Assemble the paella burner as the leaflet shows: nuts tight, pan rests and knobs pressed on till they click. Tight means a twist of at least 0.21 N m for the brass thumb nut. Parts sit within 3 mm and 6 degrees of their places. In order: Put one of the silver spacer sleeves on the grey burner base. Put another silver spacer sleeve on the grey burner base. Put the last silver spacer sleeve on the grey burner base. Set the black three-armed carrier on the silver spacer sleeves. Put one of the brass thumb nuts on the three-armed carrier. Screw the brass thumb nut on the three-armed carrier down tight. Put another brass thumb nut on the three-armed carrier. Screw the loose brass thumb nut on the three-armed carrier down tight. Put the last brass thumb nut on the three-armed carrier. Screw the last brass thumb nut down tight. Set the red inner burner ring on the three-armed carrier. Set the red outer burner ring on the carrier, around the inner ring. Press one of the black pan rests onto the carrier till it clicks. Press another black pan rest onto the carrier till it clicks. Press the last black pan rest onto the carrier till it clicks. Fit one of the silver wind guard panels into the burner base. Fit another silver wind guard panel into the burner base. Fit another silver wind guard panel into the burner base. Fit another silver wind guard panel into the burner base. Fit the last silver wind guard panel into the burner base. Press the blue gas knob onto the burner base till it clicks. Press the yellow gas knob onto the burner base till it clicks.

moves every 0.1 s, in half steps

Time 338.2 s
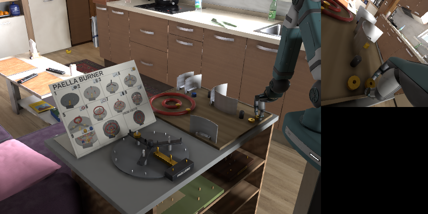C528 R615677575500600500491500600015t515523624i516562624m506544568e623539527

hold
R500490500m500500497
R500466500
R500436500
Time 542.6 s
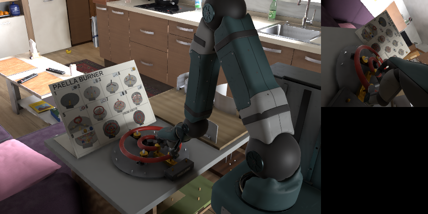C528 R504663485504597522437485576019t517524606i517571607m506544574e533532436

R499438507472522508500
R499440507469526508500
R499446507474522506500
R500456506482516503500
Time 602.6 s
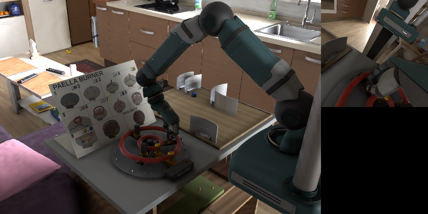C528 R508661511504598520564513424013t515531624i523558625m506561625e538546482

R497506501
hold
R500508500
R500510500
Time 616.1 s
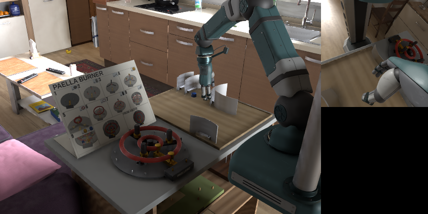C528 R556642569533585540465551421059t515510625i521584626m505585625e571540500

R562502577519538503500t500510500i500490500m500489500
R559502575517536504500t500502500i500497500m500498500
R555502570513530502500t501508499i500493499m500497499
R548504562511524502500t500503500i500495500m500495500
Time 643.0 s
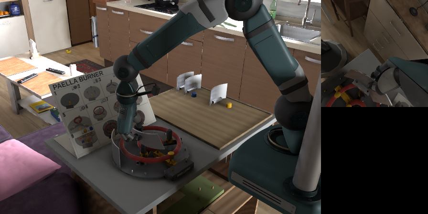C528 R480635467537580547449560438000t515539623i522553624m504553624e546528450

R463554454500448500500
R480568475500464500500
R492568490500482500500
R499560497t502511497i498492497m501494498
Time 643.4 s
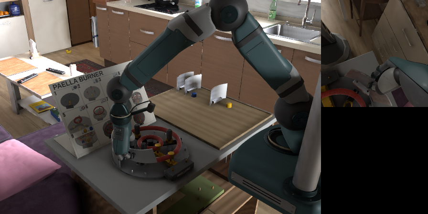C528 R474648461523580555468560427000t515539623i522553624m504553624e537534448

R500548500
R502532501501500503500
R502514501
hold
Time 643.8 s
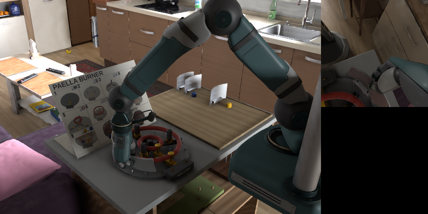C528 R474655461522580556468560427000t516539624i520553625m504551624e534537448

R500500500500500500500
hold
R502506501499492497500
R504516505500480493500
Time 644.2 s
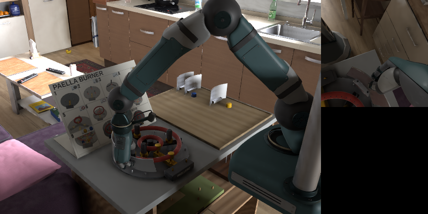C528 R475656461521580556471560425000t516539624i520553625m504551624e534537448

R505526511498474492500
R506528513498476492500
R506524513499484494500
R505518511
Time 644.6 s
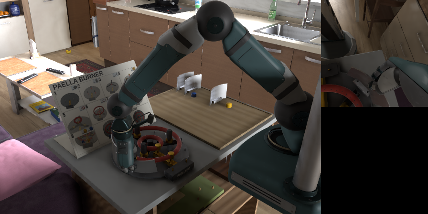C528 R475662464516580558486560422000t516539624i520553625m504551624e530541450

R502510508
R502504504
Rt500512496m500497498
hold
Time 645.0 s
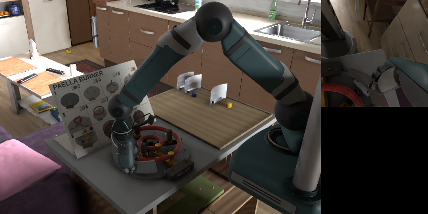C528 R476663465516580558486560422000t516539624i520553625m504552624e530541450

hold
R500500500501502498500
R497500501
hold
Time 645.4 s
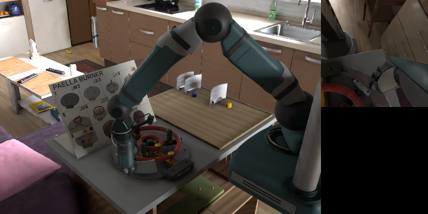C528 R475663465517579558485561422000t515539624i520553625m504552624e529542450

hold
R500498500500500500500
hold
hold
R500502500
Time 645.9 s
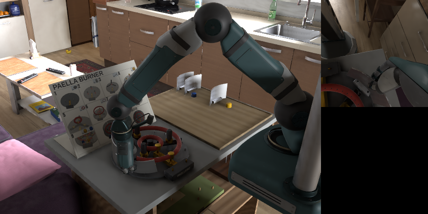C528 R475663465518579558485561422000t515539624i520553625m504552624e529542450

R500504500
R500506500
R500506500
R501508498
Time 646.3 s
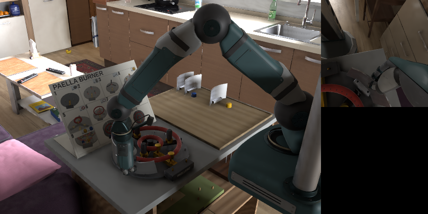C528 R475664465518579558485561422000t515539624i520553625m504552624e529542450

R502506501
R502502504500502500500
R503498509
R504496512500502500500
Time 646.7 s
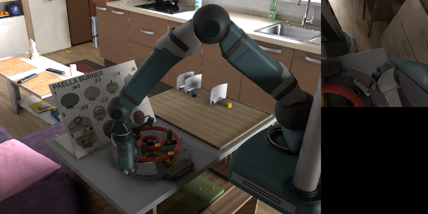C528 R476665465518579558485561422000t515539624i520553625m504552624e528543451

R504496512500502500500
R504498512500504500500
R504500512
R504500512500504500500
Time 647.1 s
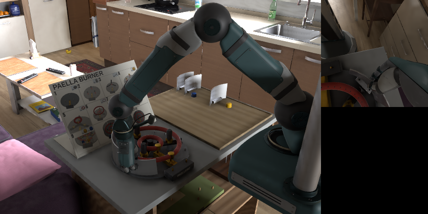C528 R476664468519579558483561422000t515538624i520553625m504553624e529542452

R506500513
R504500512
hold
R502502504t500513495m501493497
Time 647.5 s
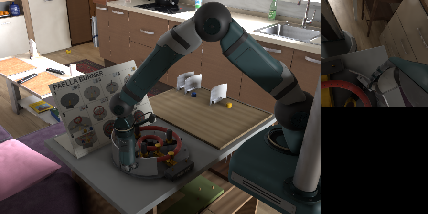C528 R477664469519579558482561423002t515537624i520554625m504555625e530542453

hold
hold
R500498500500500500500
hold
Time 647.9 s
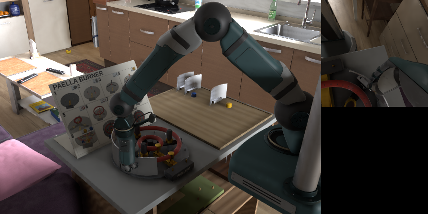C528 R476664469519579558482561423002t515537624i520554625m505555625e530542453

R502500501
hold
Rt500509497i500495498m500495498
R503502502t500502500i500499500m500499500
R503502502499502497500t500499500i500502500m500502500
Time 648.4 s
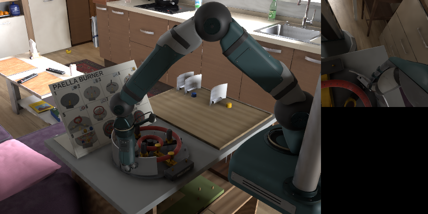C528 R477664470519579558482561423003t515536624i520554625m505555625e530542453

Rt500497500i500503500m500504500
Rt500494500i500507500m500508500
R500502500t500487499i500514500m500513500
Rt500489500m500510500
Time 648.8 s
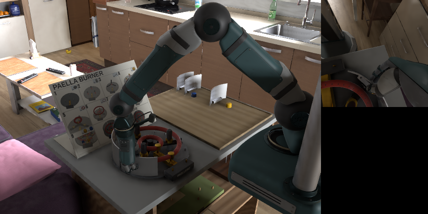C528 R477664470521579557482561423019t515529624i520562625m505564625e529542453

Rt500494500i501507500
R499500497i501501500
R501498498t500501500
hold
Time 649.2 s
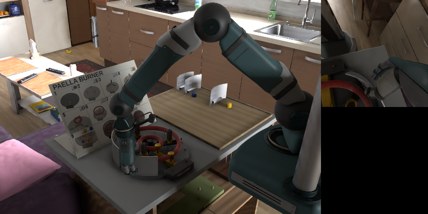C528 R477664470521579557482561423031t515523624i521569625m505569625e529542453

hold
Rt500501500
hold
hold
R500484500
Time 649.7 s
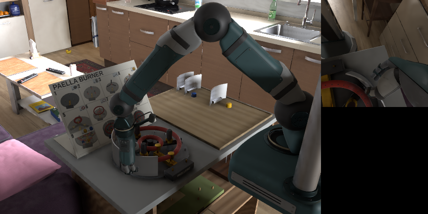C528 R477664470521579557482561423030t515524624i521569625m505569625e529542453

R500466500
R500454500
R500452500
R500456500
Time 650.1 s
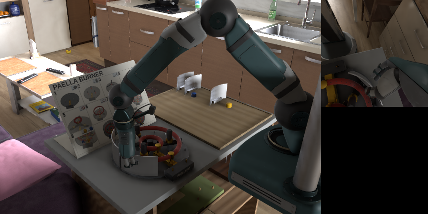C528 R477656470520579557482561423030t515525624i521569625m505569625e533538452

R500462500500500500500
R500476500
hold
hold
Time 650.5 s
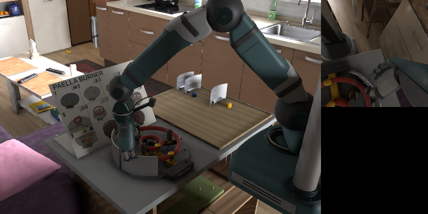C528 R477650470520579557482561423030t515525624i521569625m505569625e536536452

hold
R502488501
R502474501
R500466500
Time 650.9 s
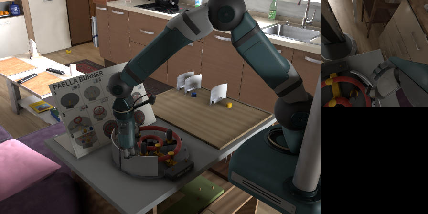C528 R477647470520579557482561423030t515525624i521569625m505569625e537534452

R500468500
R500480500
hold
hold
hold
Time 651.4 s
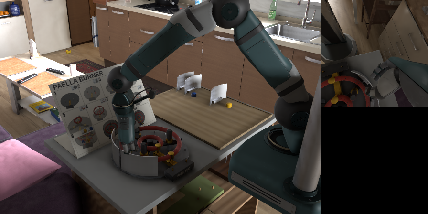C528 R477644470520579557482561423030t515525624i521569625m505569625e539533451

B500500497
B500500487
B500500471
R501500503 B500500456
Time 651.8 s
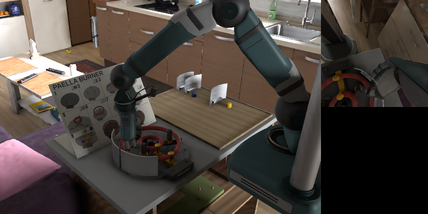C528 R478644474522579557479561423030t515525624i521569625m505569625e540533454

B500500444
R501500503 B500500434
B500500427
R501500503 B500500424
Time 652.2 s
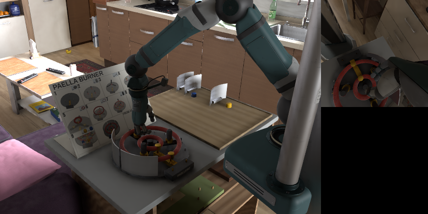C528 R490644500534579551463561429030t515525624i521569625m505569625e545533465

B500500425
B500500428
B500500435
B500500445
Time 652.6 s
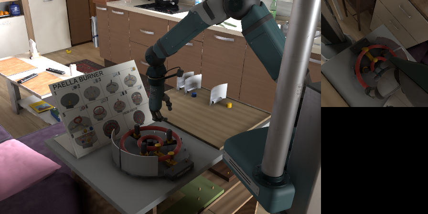C528 R506644521543579543450561438030t515525624i521569625m505569625e553533476

B500500458
R498500498 B500500472
B500500487
R498500496
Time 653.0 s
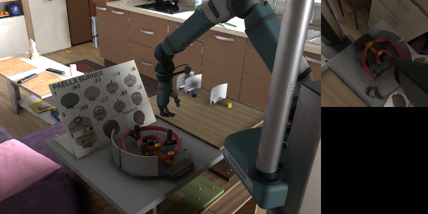C528 R513644527546579540446561442030t515525624i521569625m505569625e557533480

hold
hold
hold
R511494519500508500500
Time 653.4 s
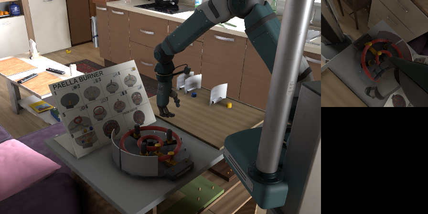C528 R512644527546579539445561442030t515525624i521569625m505569625e557533480

R524490540502516502500
R536492562504526502500
R545496575504532504500i500501500
R551500583506538504500
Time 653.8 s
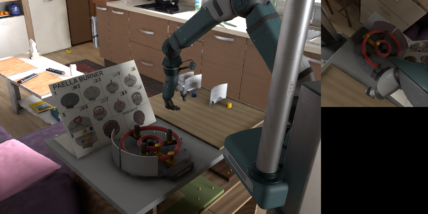C528 R519642538551580533436561453030t515525624i521569625m505569625e560533485

R554500590506542506500t500499500
R556500594508546506500
R556500594508546506500
R556500594508546506500
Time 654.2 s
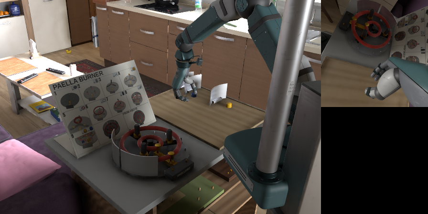C528 R532642559557581517421559483031t515524624i521570625m505569625e566536494

R558498594510546507500m499501500
R558498594509546509500
R558498594509546509500t500499500i500501500
R558500594509546509500
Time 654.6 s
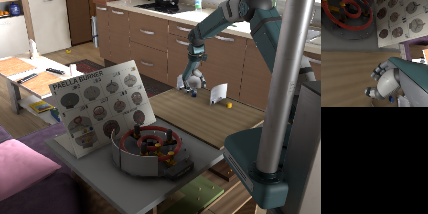C528 R544642578556583503418555514032t515523624i521570625m504570625e571541503

R560500594509544509500m500501500
R560500594509542509500
R560500594509540509500
R558500592510538507500
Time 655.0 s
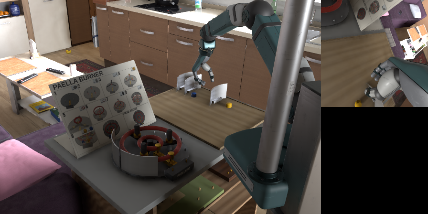C528 R556642597550586491424549542033t515523624i521571625m504571625e577549512

R558500592510536507500
R557500588510532507500
R553500582508526504500t500499500i500501500
R546504569506520504500
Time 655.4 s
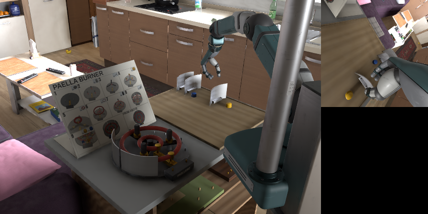C528 R567642614544589485433543561034t515523624i521571625m504571625e582562521

R538510559506516502500
R526520540504512502500
R515528523
R505522508
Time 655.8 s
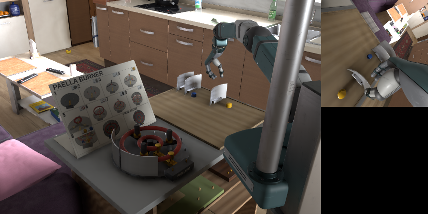C528 R572647621542589483437541566034t515522624i521571625m504571625e585574527

R502510504502500500500
hold
hold
R502520502500502500500
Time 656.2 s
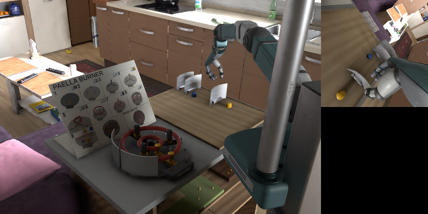C528 R572648622542590484437541566034t515522624i521571625m504571625e585574527

R504540504500504500500
R504554504500504502500
R502554502
R500550500500502500500
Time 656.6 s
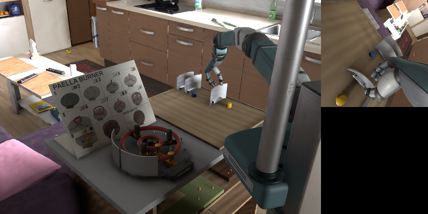C528 R572658622541590483439541568034t515522624i521571625m504571625e585580528

R500542500
R500534500
R500524500
R500514500
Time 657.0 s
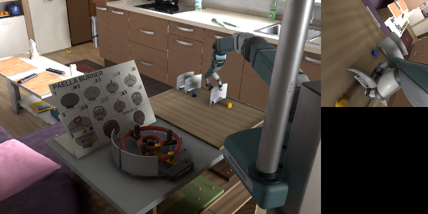C528 R572665622541590483439541568034t515522624i521571625m504571625e585584529

hold
hold
hold
Rt500505500i500495500m500495500
hold
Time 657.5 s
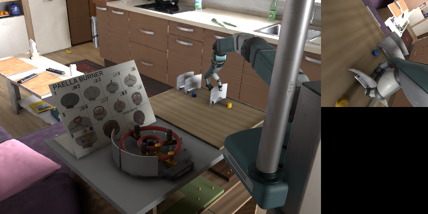C528 R572665622541590483439541568032t515523624i521570625m504570625e585584529

Rt500505500i500495500m500495500
Rt500504500i500495500m500495500
Rt500504500i500495500m500495500
Rt500504500i500495500m500495500
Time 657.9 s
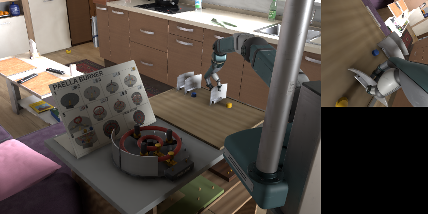C528 R572665622541590483439541568018t515530624i521563625m504562625e585584529

Rt500504500i500495500m500495500
Rt500504500i500495500m500495500
Rt500504500i500495500m500495500
Rt500505500i500495500m500495500
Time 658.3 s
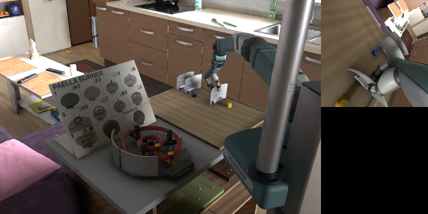C528 R572665622541590483439541568007t516534624i521557626m504556625e585584529

Rt500505500i500494500m500495500
Rt500505500i500499500m500495500
Rt500505498i499496498m501498499
Rt501510496i499492496m501498498
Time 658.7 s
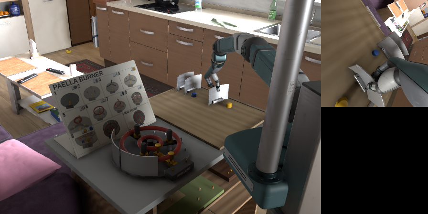C528 R572665622541590483439541568001t516538624i521556626m504553625e585584529

Rt501514494i499488495m501497497
hold
Rm500495498
hold
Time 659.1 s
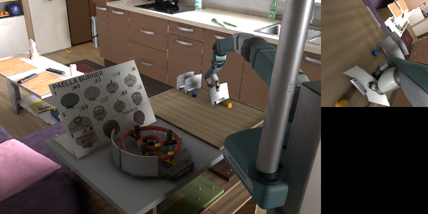C528 R572665622541590483439541568000t516540623i521553625m505553625e585584529

Rt500507498i500494498m500496499
R498496500
hold
Rm500497498
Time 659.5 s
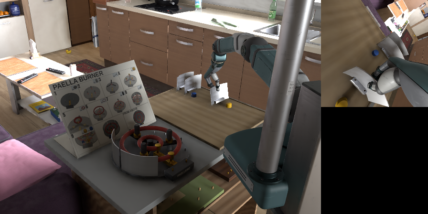C528 R572665622540590483439541568000t516539624i521553625m505552625e585584529

hold
hold
R500474500
R500446500
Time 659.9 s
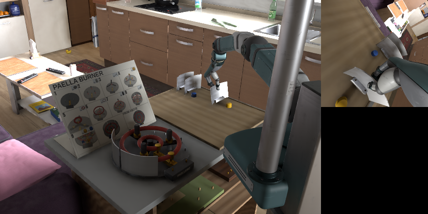C528 R572662622540590483439541568000t516539624i521553625m504553625e585583529

R500420500t501510497
R500406498t501510496i499493497
R494398494498504502500t501512496i499492497m500496498
R483398483496510504500t501513495i499491497
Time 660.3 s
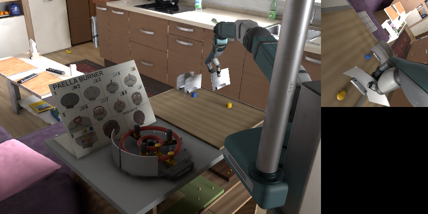C528 R571642621540590482440540569000t516539624i521553625m504553625e585574527

R462422464492518505500
R441448444488524505500m500495498
R428476431484528507500i499491496
R422492427482532505500
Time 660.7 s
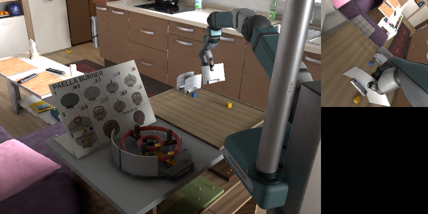C528 R559633609531589467451545575000t516539624i521553625m504552625e581563522

R423500425482538505500
R422500427482540503500
R423500425482542501500
R423500425480544499500
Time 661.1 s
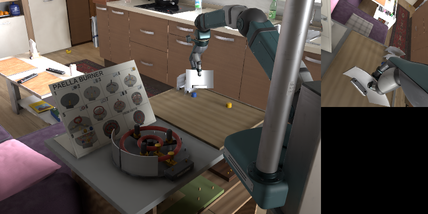C528 R544633595519585451470553580000t516539624i521553625m504552625e574557516

R422500427482546497500
R423500425482544495500
R423500425485542491500
R423502425485540489500
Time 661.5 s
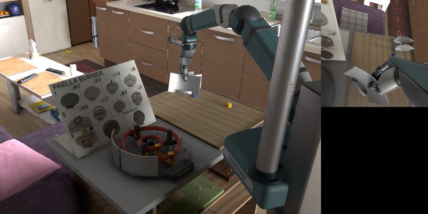C528 R527633578504578437497563578000t516539624i521553625m504552625e567553511

R423500425487538489500
R425502425489534487500
R426512427491528487500
R432528432493522488500
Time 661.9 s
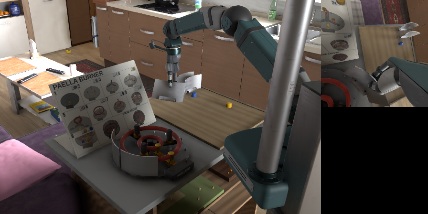C528 R510634562494573432522568570000t516539624i521553625m504552625e559553506

R451552453495520490500
R474570472497518492500
R493574492496512494500
R500566500
